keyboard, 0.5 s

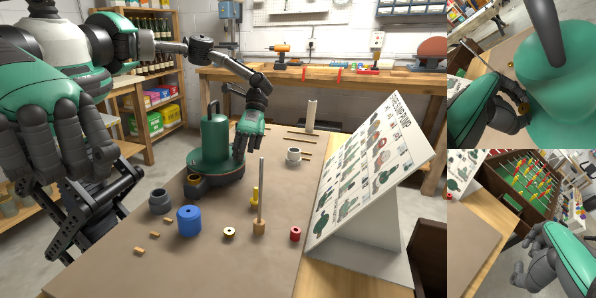R -147 129 203, 0 100 1, 94 0 -35, 14, tips 18 26 107, 17 68 108, 7 43 74, -10 41 66, -22 39 60. L 38 342 666, -17 99 -4, 23 8 97, 16, tips 15 -29 124, 24 -59 125, 6 -61 126, -10 -40 64, -21 -39 58. Base. Camera 1254, -1 43 90, 100 3 0

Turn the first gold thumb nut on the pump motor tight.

L> a1 s1 e44 thumb -2 23 7 index 2 -11 4 middle 1 -13 5 ring 0 0 1 little 0 0 1
